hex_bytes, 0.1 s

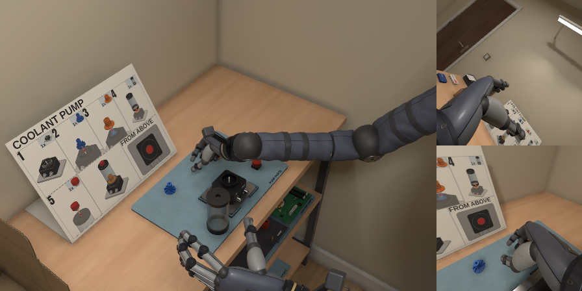R -63 944 951, -60 80 -6, -11 0 99, 12, tips 15 28 124, 15 66 126, 6 44 74, -10 40 64, -22 39 58. L 3 633 478, -40 -11 91, 89 19 42, 96, tips 15 12 123, 21 -106 124, 4 -106 125, -13 -107 122, -28 -104 102. Camera 1860, 0 68 74, 100 0 0

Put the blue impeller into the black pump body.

87D7948198468047A6D3D800800800800800800800800800800800800800800800800800800800800800000800800800800800800800800800800800800800800800
